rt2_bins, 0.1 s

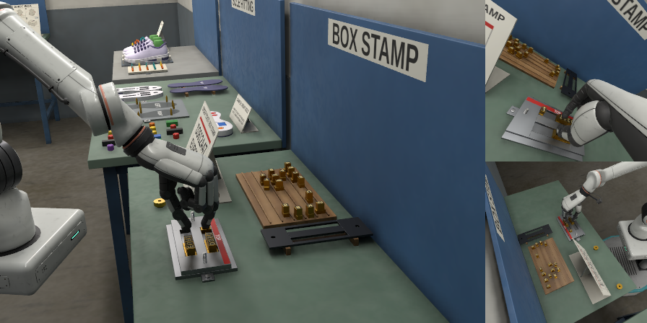R 549 -66 67, 6 2 -100, 98 19 6, 6, tips 22 47 177, 23 87 178, 9 61 99, -14 57 89, -31 57 78. Base. Camera 810 -1025 563, -15 92 -35, 99 15 -4

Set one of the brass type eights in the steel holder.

0 134 132 129 128 128 117 245 128 128 128 128 128 128 128 128 128 128 128 129 128 128 128 128 128 128
